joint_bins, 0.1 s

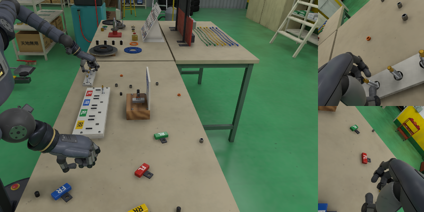R joints 50 109 -63 126 -92 33 -172, 401 -419 126, 6 1 -100, 96 26 6, 14, tips 17 27 107, 18 67 108, 6 44 74, -10 40 67, -21 39 60. L joints 31 101 -63 118 49 -23 49, 420 460 24, 6 0 -100, -100 1 -6, 11, tips 18 -29 107, 17 -65 108, 7 -43 75, -10 -40 66, -21 -39 60. Torso joints 654. Base. Camera 475 -925 621, 22 82 -52, 97 -24 3

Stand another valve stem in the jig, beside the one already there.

128 128 128 128 128 128 128 36 128 128 128 128 128 128 128 128 128 128 128 128 128 128 128 128 128 128 128 128 128 128 18 128 128 128 129 130 128 128 128 128 128 128 128 128 128 128 128 128 128 128
